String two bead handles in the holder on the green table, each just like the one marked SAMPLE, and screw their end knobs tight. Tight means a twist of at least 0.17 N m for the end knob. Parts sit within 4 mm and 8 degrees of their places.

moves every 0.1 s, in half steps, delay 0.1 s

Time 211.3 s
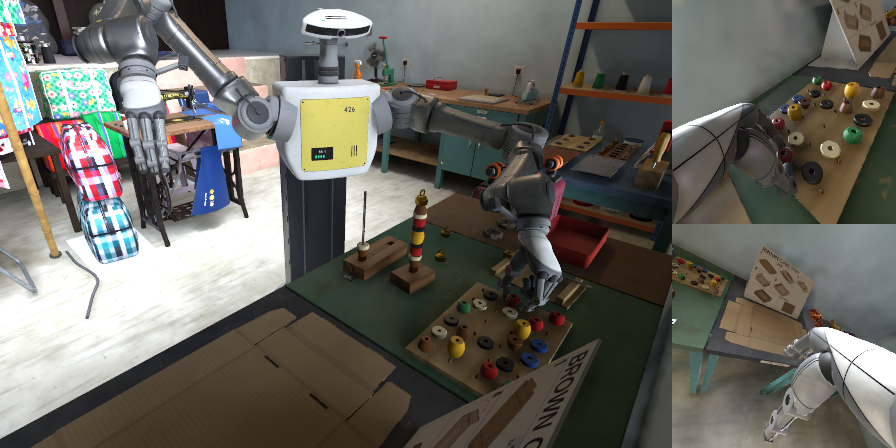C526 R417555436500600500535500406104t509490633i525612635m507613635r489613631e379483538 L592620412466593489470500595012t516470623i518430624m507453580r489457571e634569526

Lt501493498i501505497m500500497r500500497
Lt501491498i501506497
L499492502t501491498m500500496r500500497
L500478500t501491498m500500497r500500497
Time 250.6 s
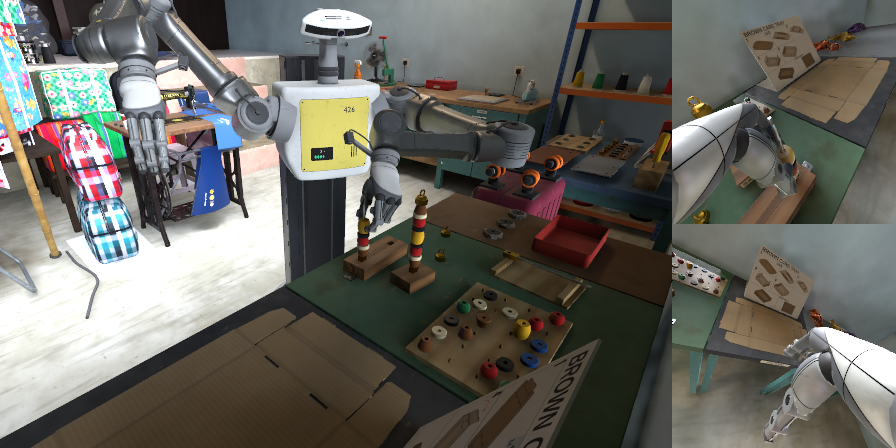C526 R417555436500600500535500406104t509490633i525612635m507613635r489613631e379483538 L518596444466593490470500596013t516470622i518430623m507452568r489454561e612562500

Lt499493499i501506498e496520500
Lt499493498e487554500
Lt499493498e478582500
Lt499493498e472592502
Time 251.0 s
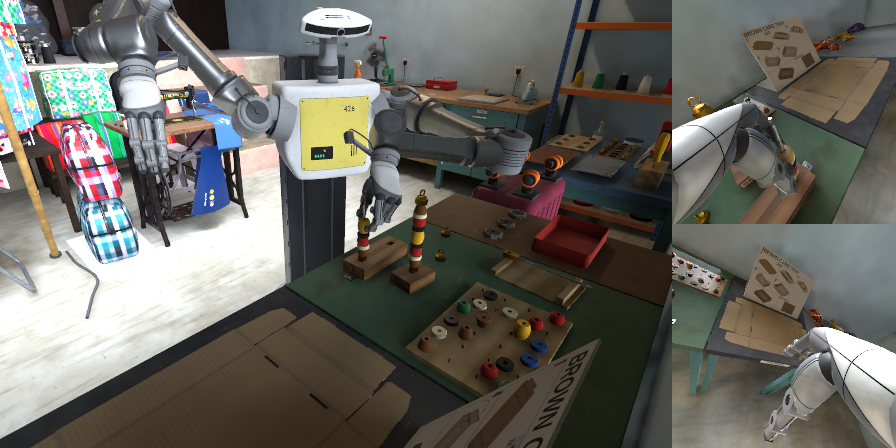C526 R417555436500600500535500406104t509490633i525612635m507613635r489613631e379483538 L518596445466593490471500596013t516470622i518430623m507452568r489454561e612567500

Lt499493498e465590503
Lt499493498e472562502
Lt499493498
Lt499493499
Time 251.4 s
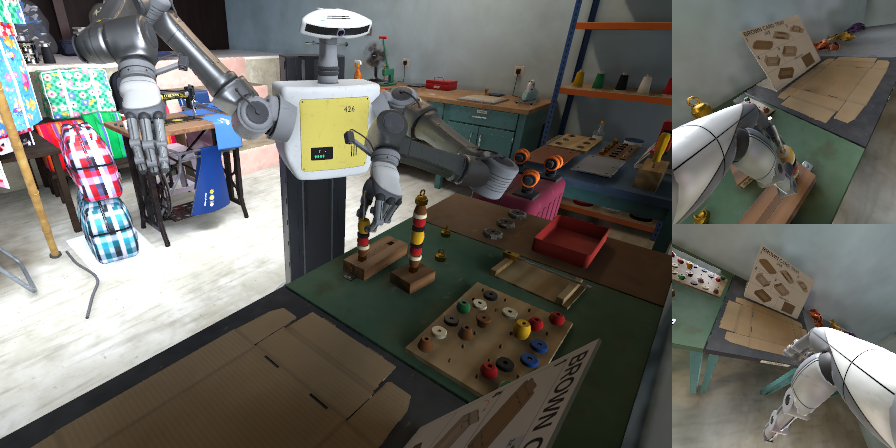C526 R417555436500600500535500406104t509490633i525612635m507613635r489613631e379483538 L518596445466593490471500596012t516470622i518430623m507452568r489454561e606583501

Lt499493499
Lt499493498
Lt500494498i501505498
Lt500498499i500502499
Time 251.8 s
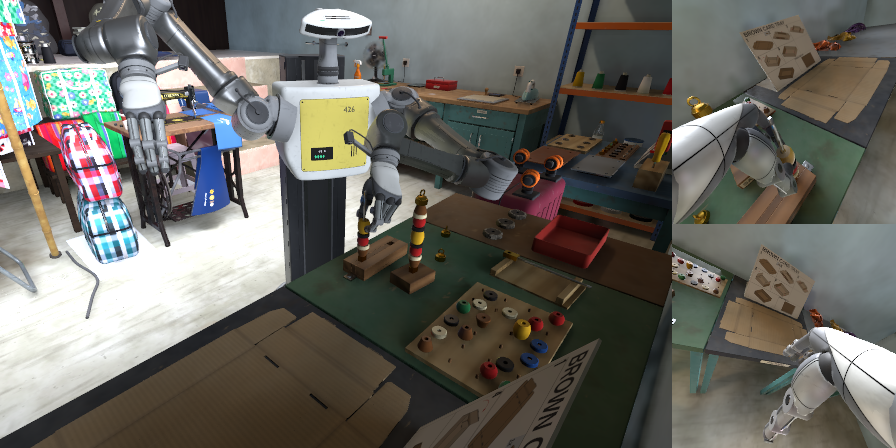C526 R417555436500600500535500406104t509490633i525612635m507613635r489613631e379483538 L518596445466593490470500596012t516470622i518430623m507452568r489454561e606584501

Lt500501500i500499500
hold
Lt500501500
Lt500501500i500499500
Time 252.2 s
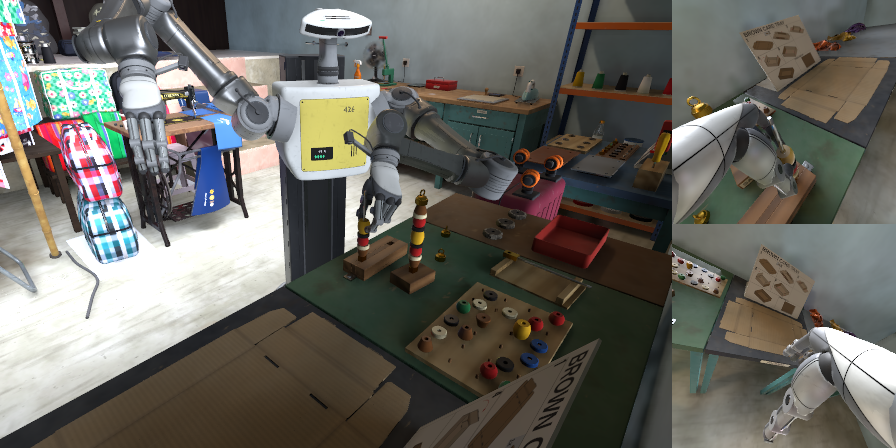C526 R417555436500600500535500406104t509490633i525612635m507613635r489613631e379483538 L518596445466593490470500596015t516471622i518428624m507452568r489454561e606584501

Lt500503500i500497500
Lt499505500i499495500m500501503r500501503
Lt499503500m500501506r500501506
Lm500501506r500501506
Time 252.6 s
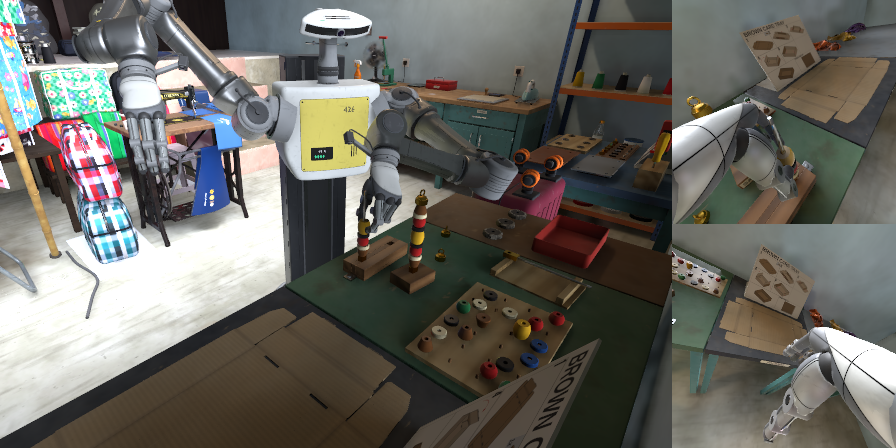C526 R417555436500600500535500406104t509490633i525612635m507613635r489613631e379483538 L518596445466593490470500596020t516475622i517425624m507453569r489454562e606584501

L503498504m500500507r500501506
L511498505m500500507r500502505
L523498509
L533496514r500501502
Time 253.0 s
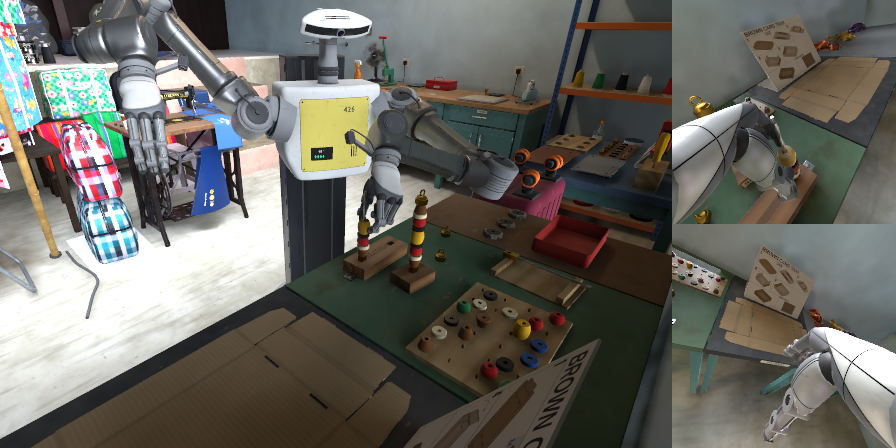C526 R416555436500600500535500406104t509490633i525612635m507613635r489613631e379483538 L519596445466593490471500596021t515475622i517423624m507453578r489456570e606584501

L543490516498500499500m500500501
L549474523500504496500r500500501
L554456530501508494500
L563440539501510494500
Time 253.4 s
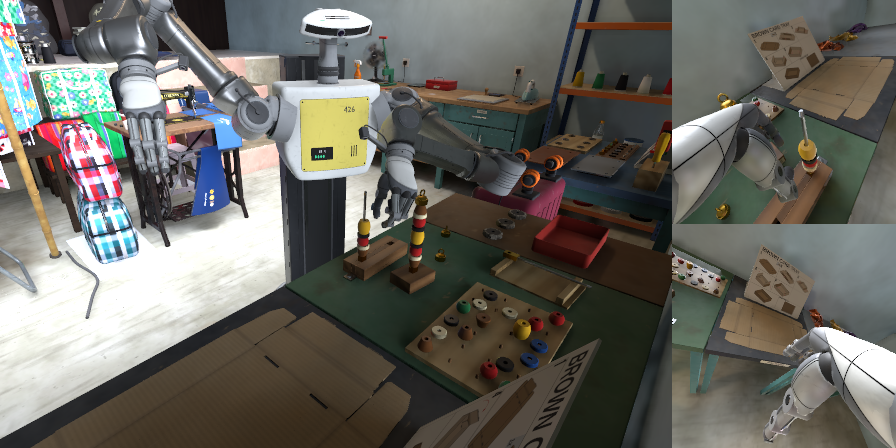C526 R417555436500600500535500406104t509490633i525612635m507613635r489613631e379483538 L528592448467594490472501596021t515475622i517423624m507453580r489457571e613583506

L570432544502512492500
L574428549500512491500e566436552
L577428548500512491500e562434556
L580432545503512490500
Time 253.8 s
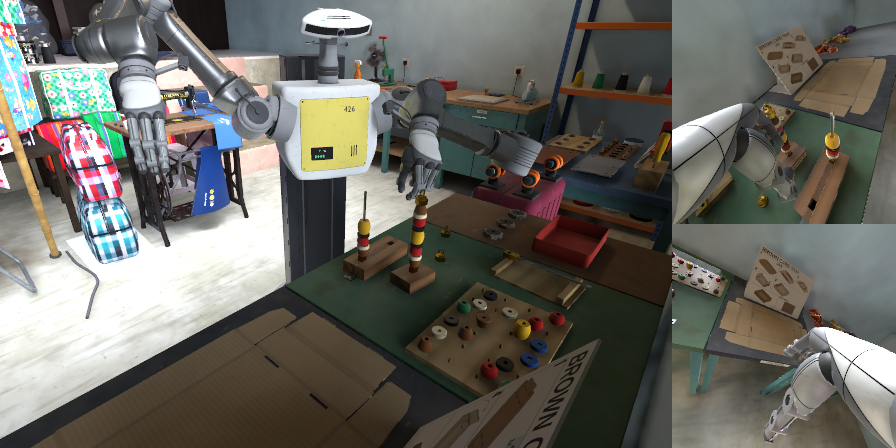C526 R417555436500600500535500406104t509490633i525612635m507613635r489613631e379483538 L543579457472596492480503598021t515475622i517423624m507453580r489457571e625573515

L582434541503514490500
L588436533502514492500
L594444525502512492500
L597464506502512492500
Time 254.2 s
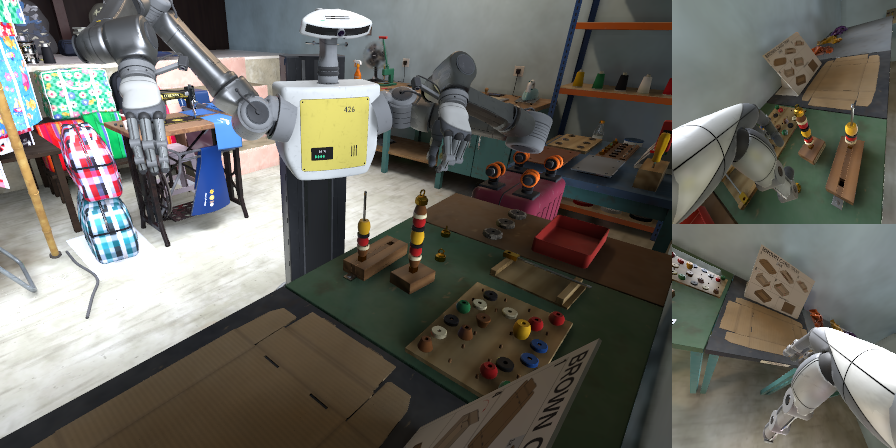C526 R417555436500600500535500406104t509490633i525612635m507613635r489613631e379483538 L560566465477597495489503599021t515475622i517423624m507453580r489457571e637561529

L592486484502512492500
L582512459500510491500
L569536440500510491500
L551554427500512491500
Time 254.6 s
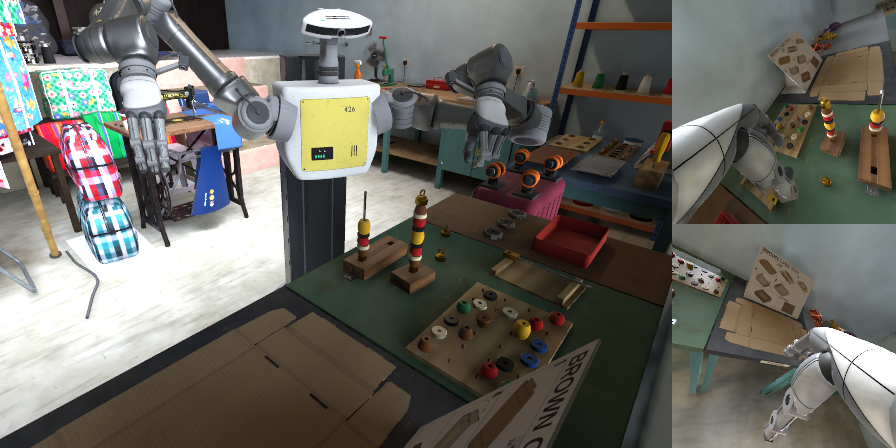C526 R417555436500600500535500406104t509490633i525612635m507613635r489613631e379483538 L578565460483598497498503600021t515475622i517423624m507453580r489457571e643559541

L536566420500512491500
L522572417498512490500
L512576419498510490500
L507578421498510490500
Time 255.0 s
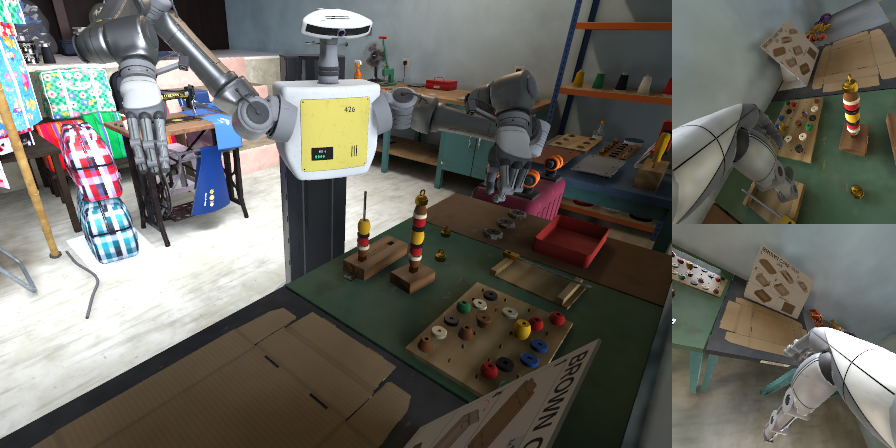C526 R417555436500600500535500406104t509490633i525612635m507613635r489613631e379483538 L586579443488599499507501600021t515475622i517423624m507453580r489457571e640566536

L504580422498512490500
L501582423498512490500
L501584428498512490500
L501580438497510492500
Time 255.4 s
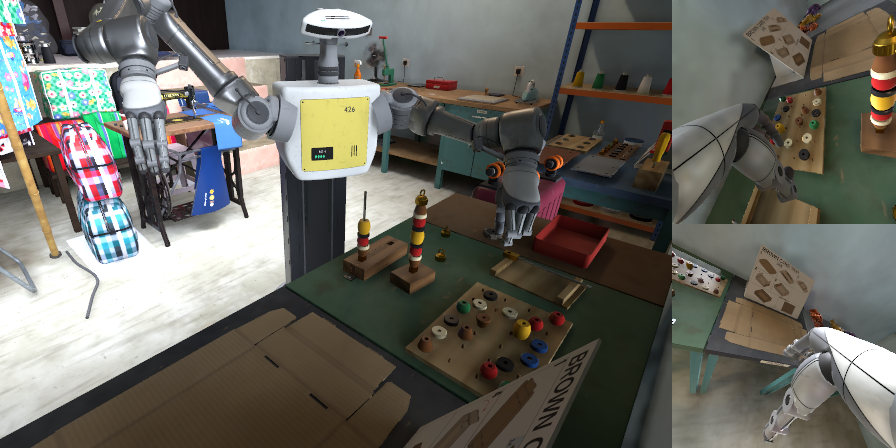C526 R417555436500600500535500406104t509490633i525612635m507613635r489613631e379483538 L587595427494600501516500599021t515475622i517423624m507453580r489457571e634574527

L502574450497508492500
L503556466496506494500
L502538481497504496500
L501518494496502498500
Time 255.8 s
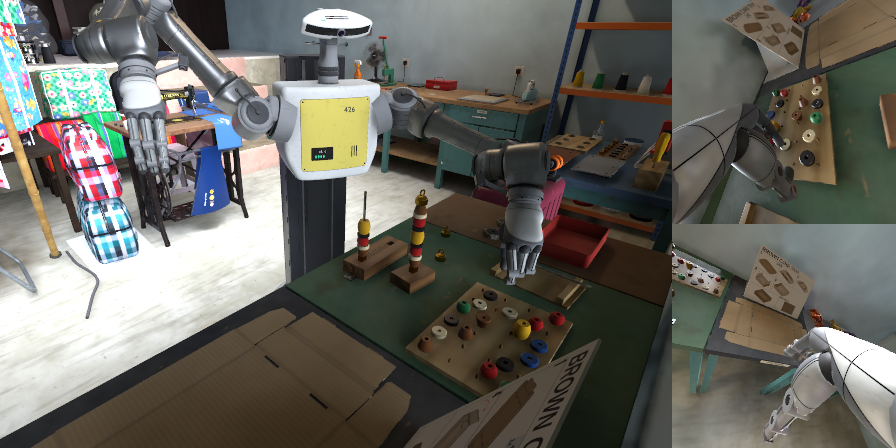C526 R417555435500600500535500406104t509490633i525612635m507613635r489613631e379483538 L589609417499600501521500598021t515475622i517423624m507453580r489457571e628580521

hold
hold
hold
hold
hold
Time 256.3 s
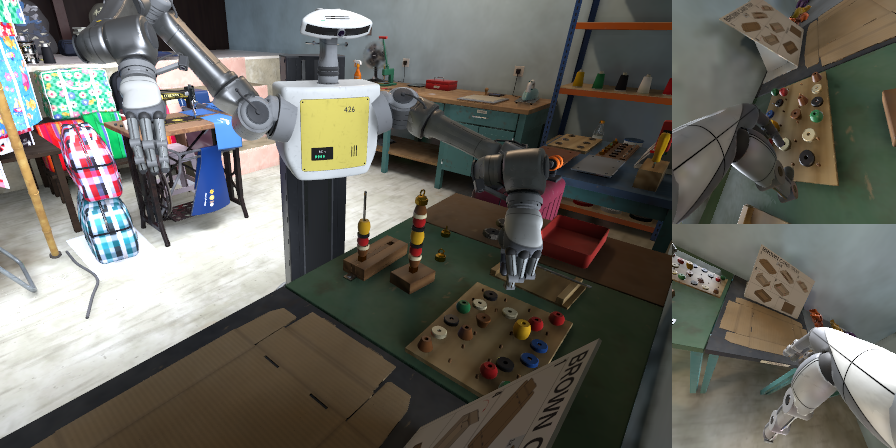C526 R417555436500600500535500406104t509490633i525612635m507613635r489613631e379483538 L588611417499600499522501598021t515475622i517423624m507453580r489457571e627581521

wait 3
L494502504
L486508507
L479524508
L479536508
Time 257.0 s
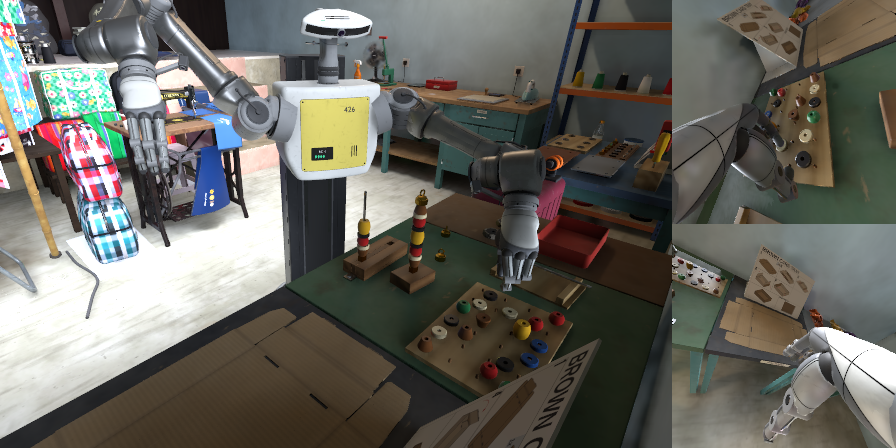C526 R417555436500600500535500406104t509490633i525612635m507613635r489613631e379483538 L586612417500600499522501598021t515475622i517423624m507453580r489457571e627582521

L486540507
L494534504
L499528502
L501520503
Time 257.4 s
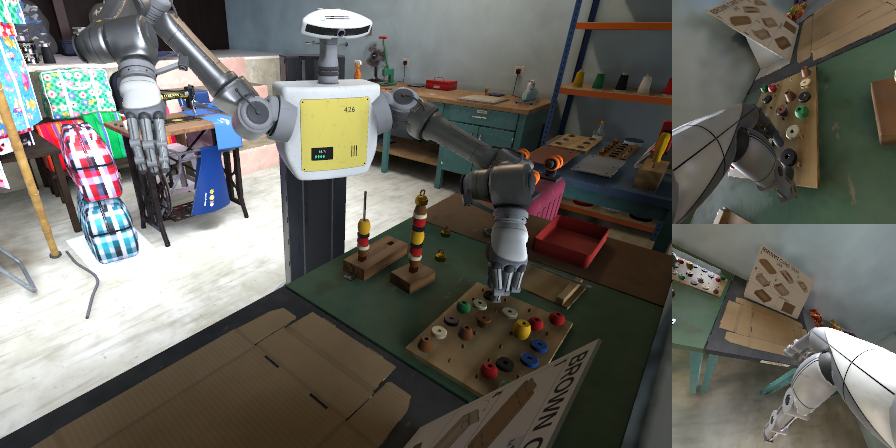C526 R417555436500600500535500406104t509490633i525612635m507613635r489613631e379483538 L584620418500600499522501598021t515475622i517423624m507453580r489457571e626587522

L501510503
hold
L501506503501502498500
hold
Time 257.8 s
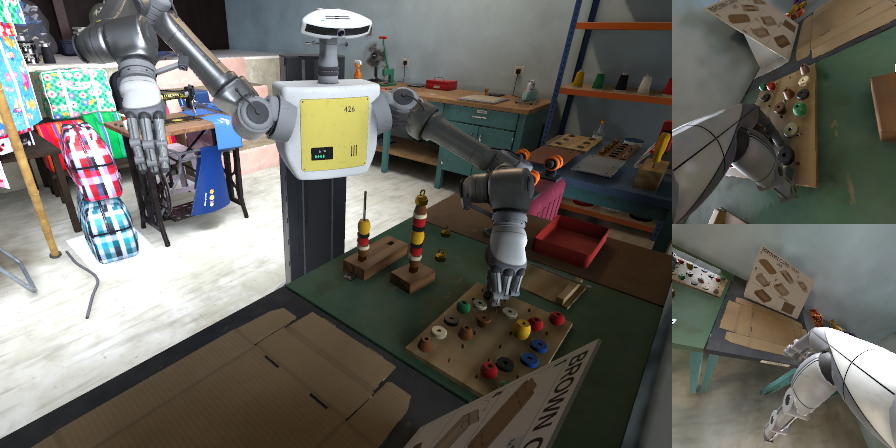C526 R417555436500600500535500406104t509490633i525612635m507613635r489613631e379483538 L584621418500600499522501598021t515475622i517423623m507453580r489457571e625588522

hold
Lt500499500i500501500
Lt501495500i501504500
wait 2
Lt501496501i500504501
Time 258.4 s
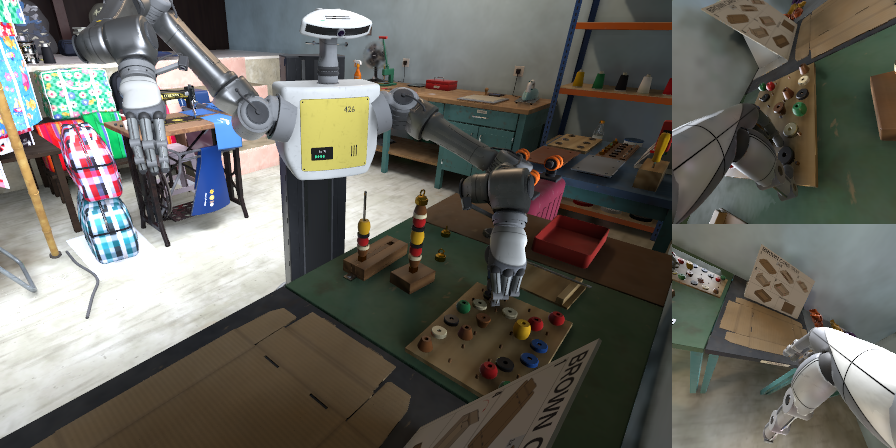C526 R417555436500600500535500406104t509490633i525612635m507613635r489613631e379483538 L584622418500600499523501597017t516472622i518425623m507453580r489457571e625588522

Lt501496501
L500504504i500504501
Lt500499500i500500501
L501504503t500499499i500502499m500500499r500500498
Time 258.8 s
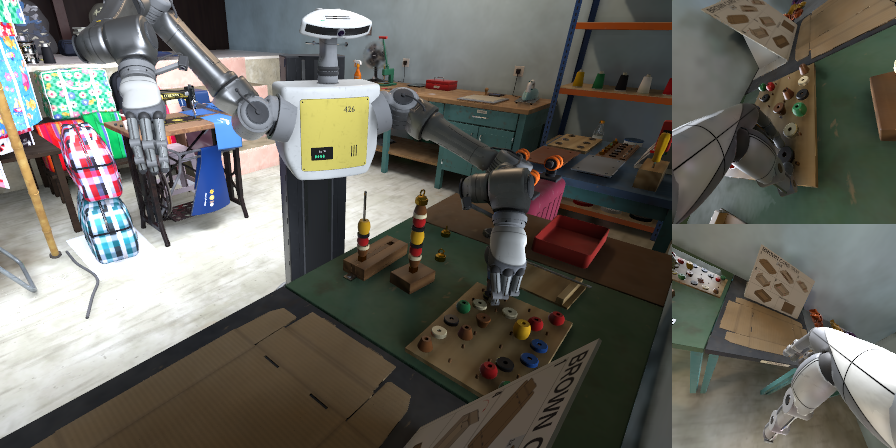C526 R417555436500600500535500406104t509490633i525612635m507613635r489613631e379483538 L584621418500600499523501597012t516469623i518428624m507453580r489457571e625588522

L501494503m500500497r500500497
L501480503t500497499i500503499
L501472503i500503500m500500497r500499498
L501472503
L507478490
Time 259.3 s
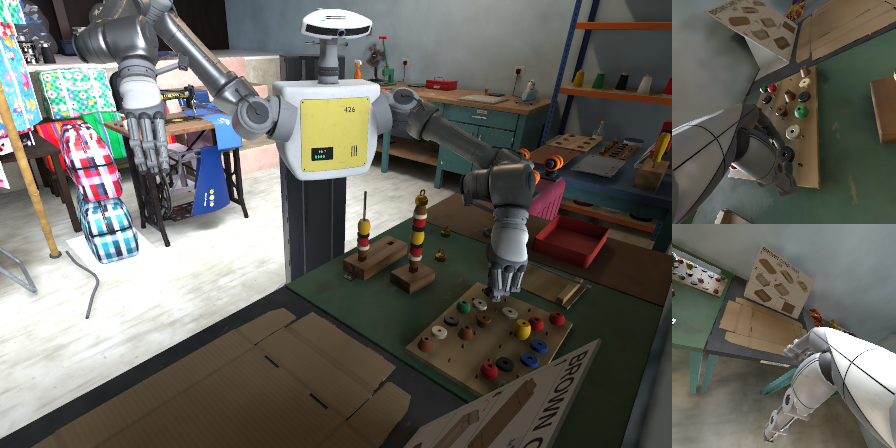C526 R417555435500600500535500406104t509490633i525612635m507613635r489613631e379483538 L584619418500600499523501597012t517469622i518428623m507453577r489457569e626586522

L514478476
L521482461
L527488453
L531492448m500500499r500500499
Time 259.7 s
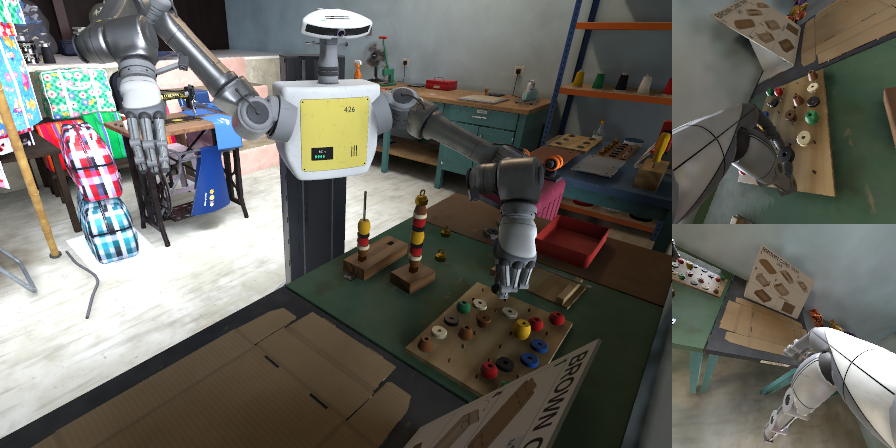C526 R417555436500600500535500406104t509490633i525612635m507613635r489613631e379483538 L586615413500600500523500597011t517468622i518428624m507453576r489456568e624583518

L531496448t500498500
L529496449t500500501m500500505r500501504
L517498468t500497501i500504501
Lt500496501
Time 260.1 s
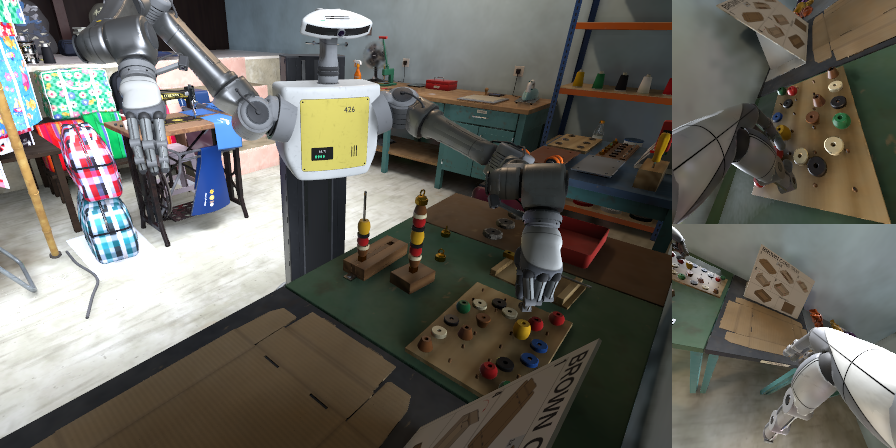C526 R417555436500600500535500406104t509490633i525612635m507613635r489613631e379483538 L592614403500600500523500597008t517466621i518431623m507453575r489456567e619579511

Lt501495500i501505500
L501498503500500500500t500501500i500501500
L501490503t499506500i500496500
L500480504t499510500i499492500
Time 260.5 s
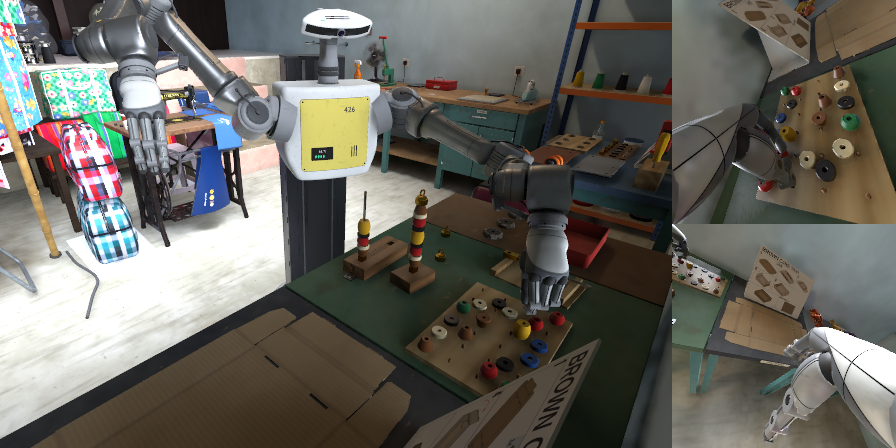C526 R417555436500600500535500406104t509490633i525612635m507613635r489613631e379483538 L593614400500600500523500597002t518462622i519435624m507453580r489457572e618579510

L496468518t498511500i498490500
L491464538
L488464554
L486468562
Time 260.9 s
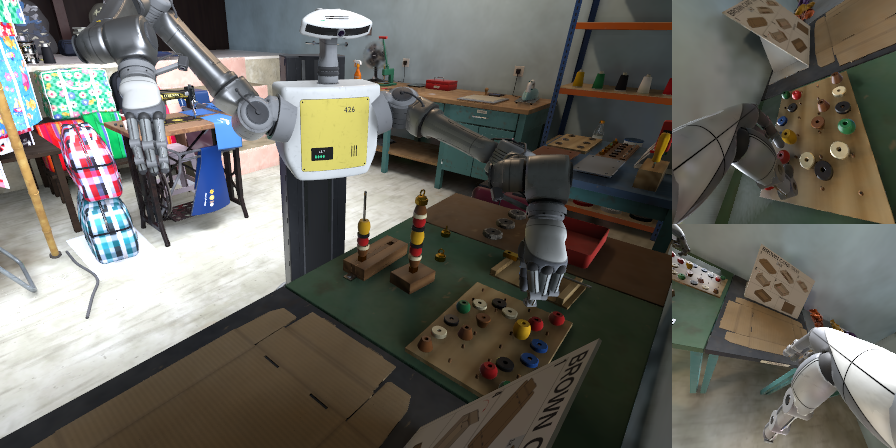C526 R417555435500600500535500406104t509490633i525612635m507613635r489613631e379483538 L592609404500600500523500597018t516473622i517425624m507453580r489457572e621577511

L486488558
L489512546
L492528531
L497530521
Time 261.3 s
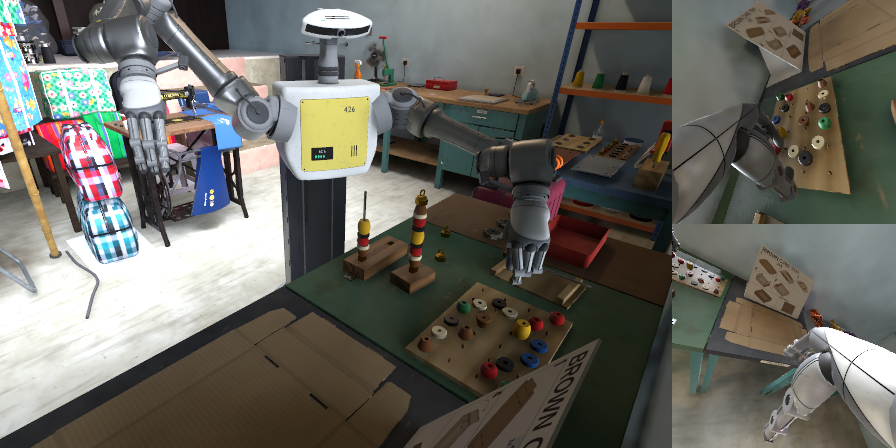C526 R417555436500600500535500406104t509490633i525612635m507613635r489613631e379483538 L589606414500600499523501597020t515475622i517424624m507453580r489457572e626579519

L498520513
hold
hold
hold
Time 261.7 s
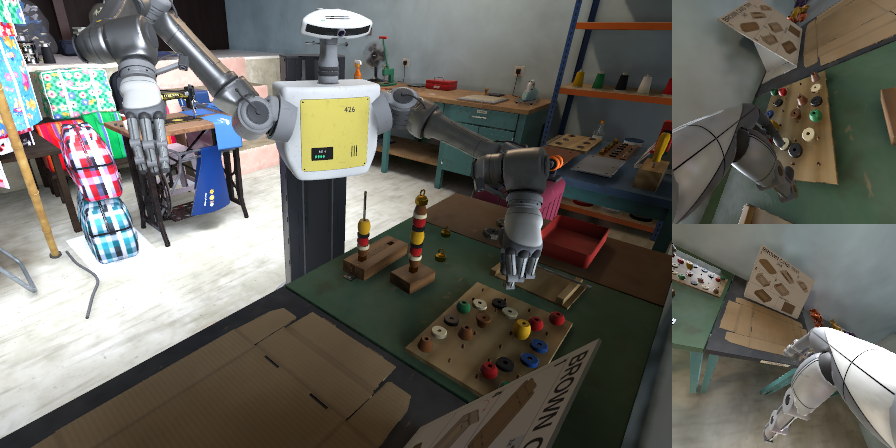C526 R417555436500600500535500406104t509490633i525612635m507613635r489613631e379483538 L588611417500600500523500597020t515475622i517424624m507453580r489457572e627582521

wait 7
L500500500
hold
hold
hold
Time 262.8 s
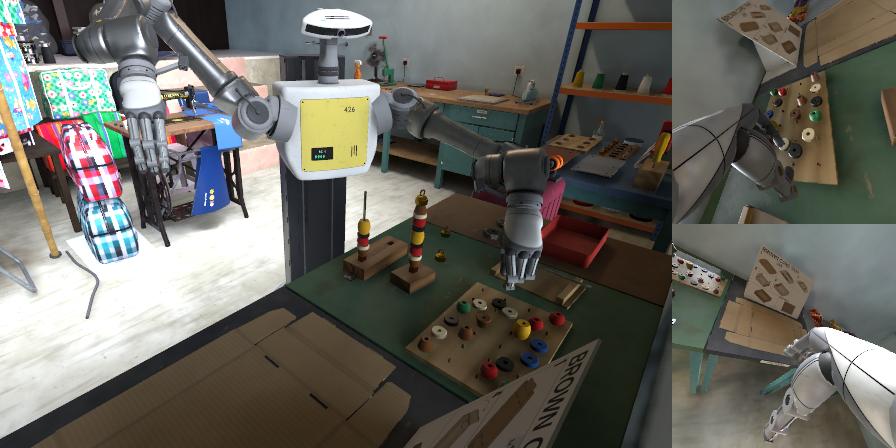C526 R417555436500600500535500406104t509490633i525612635m507613635r489613631e379483538 L588611417500600500523500597020t515475622i517424624m507453580r489457572e627582521

L499492502500504500500
L496486498500510500500
L487480489500518500500
L474480481499528502500
L465484472499534502500
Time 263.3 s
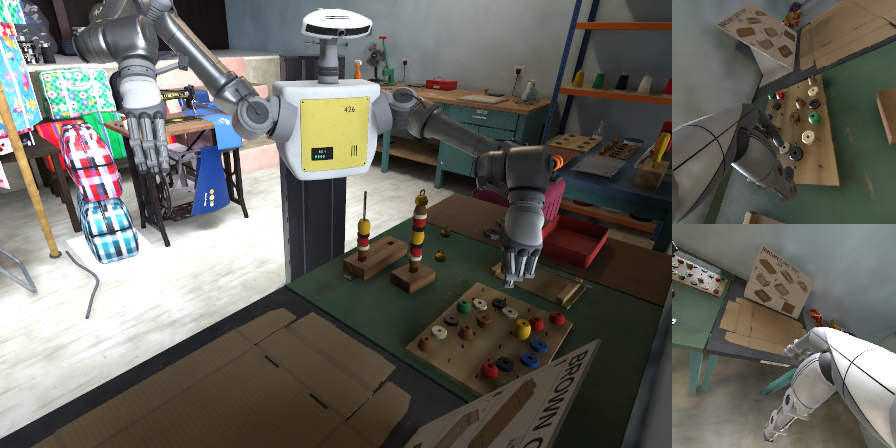C526 R417555436500600500535500406104t509490633i525612635m507613635r489613631e379483538 L587609416500600500530500596020t515475622i517424624m507453580r489457572e626580519

L460488468500538500500
L456490466498540499500
L456490468498540499500
L456490468500540500500
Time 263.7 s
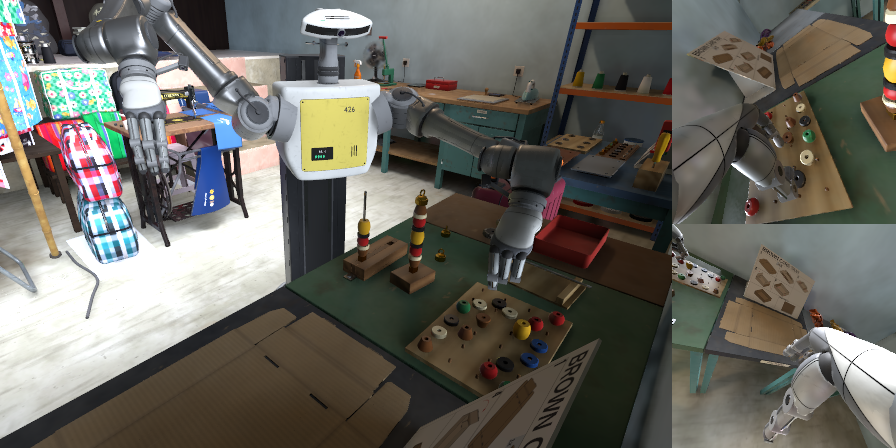C526 R417555436500600500535500406104t509490633i525612635m507613635r489613631e379483538 L580607410500600501551500586020t515475622i517424624m507453580r489457572e620576510

L457490469499540502500
L456490466499540502500
L458492467500540500500
L458498467498540499500
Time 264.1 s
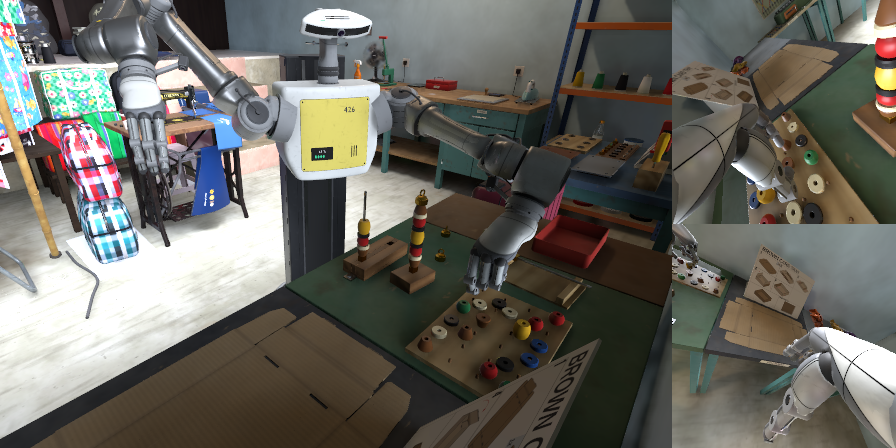C526 R417555436500600500535500406104t509490633i525612635m507613635r489613631e379483538 L570605402499600500576500565020t515475622i517424624m507453580r489457572e609571500

L460506468498538499500
L467518476498536499500
L476526484500532500500
L488526492500524500500
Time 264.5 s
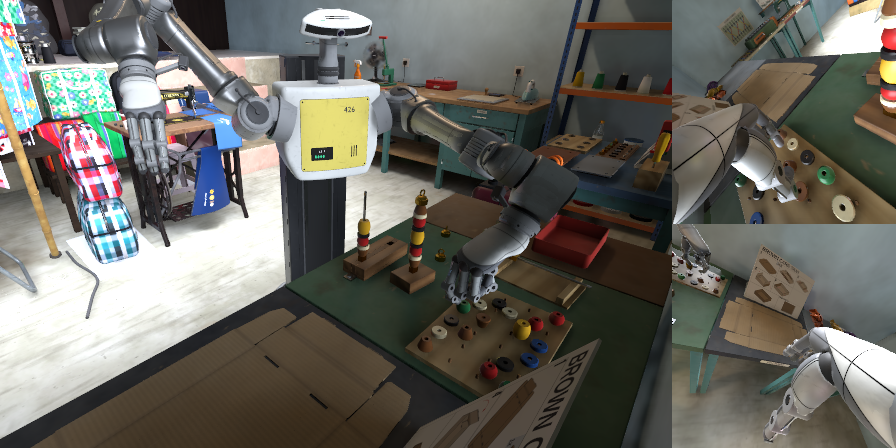C526 R417555435500600500535500406104t509490633i525612635m507613635r489613631e379483538 L562607394499600500591500542020t515475622i517424624m507453580r489457572e592565488

L492516498498516499500
L496506503
hold
hold
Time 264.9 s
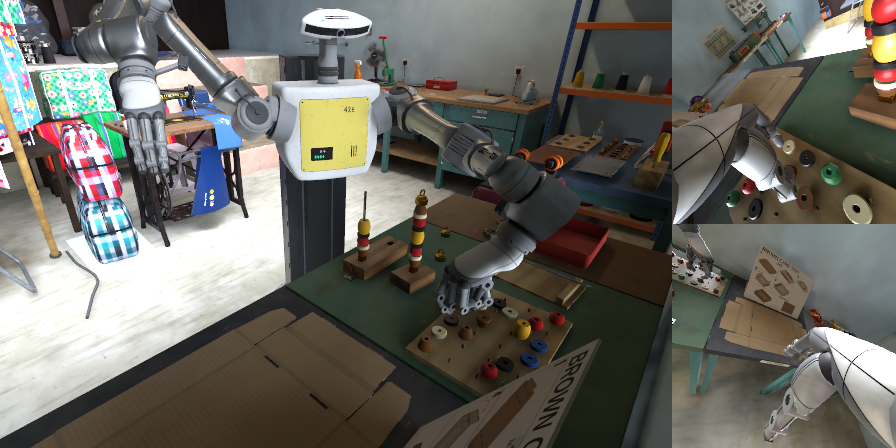C526 R417555435500600500535500406104t509490633i525612635m507613635r489613631e379483538 L559611393499600500595501530020t515475622i517424624m507453580r489457572e582562484

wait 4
L502498505
hold
hold
hold
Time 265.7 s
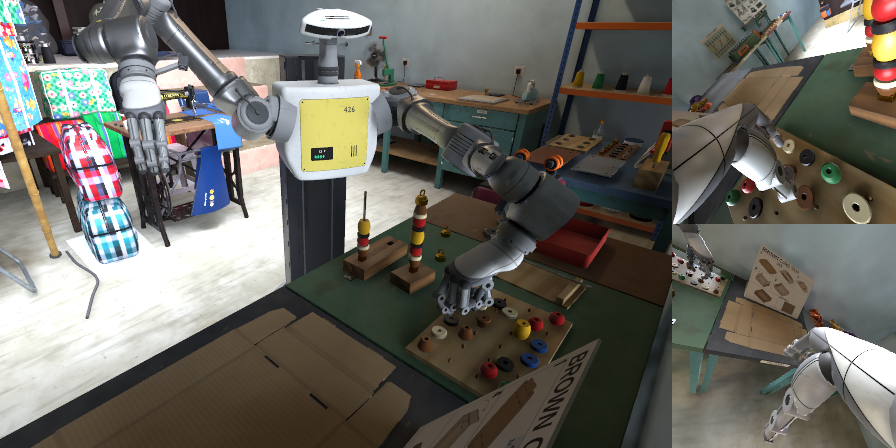C526 R417555436500600500535500406104t509490633i525612635m507613635r489613631e379483538 L560611393500600500595500530020t515475622i517424624m507453580r489457572e582562484

hold
hold
L500496509
hold
L501498507
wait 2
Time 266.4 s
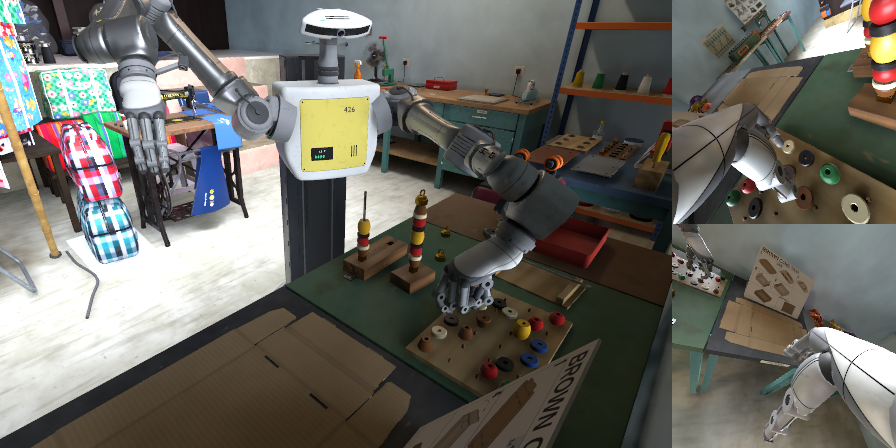C526 R417555436500600500535500406104t509490633i525612635m507613635r489613631e379483538 L560611393500600500595500530020t515475622i517424624m507453580r489457572e583562485

L497502510
L495508520
L494524526
L494536526501502503500
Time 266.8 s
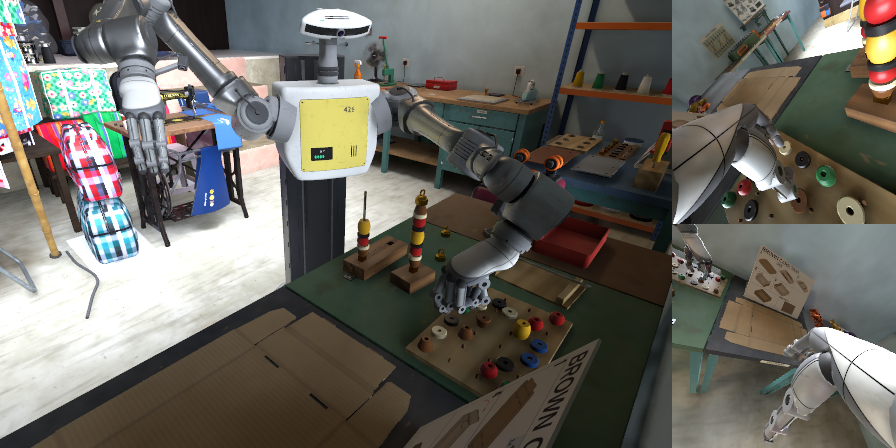C526 R416555435500600500535500406104t509490633i525612635m507613635r489613631e379483538 L559612395500600500595500530020t515475622i517424624m507453580r489457572e586565486

L496540518
L498534508
L500528504
L501518503
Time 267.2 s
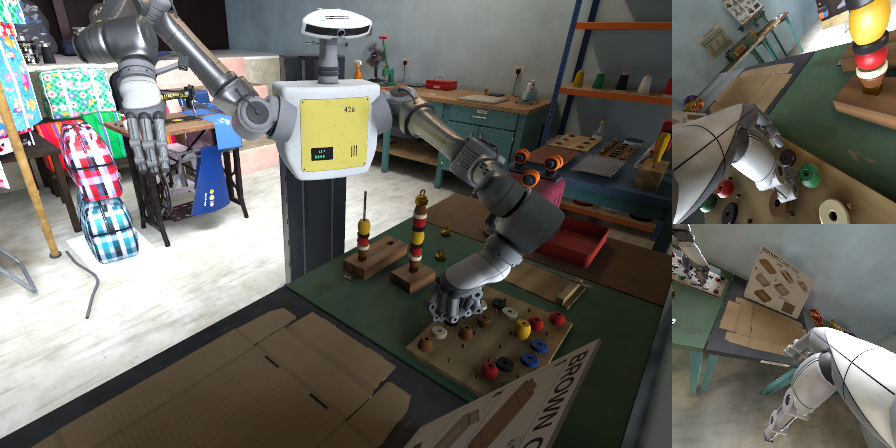C526 R417555436500600500535500406104t509490633i525612635m507613635r489613631e379483538 L558620398499600500596501529020t515475622i517424624m507453580r489457572e589572488

L500508504
L502506505i500499500
L503506504
hold
hold
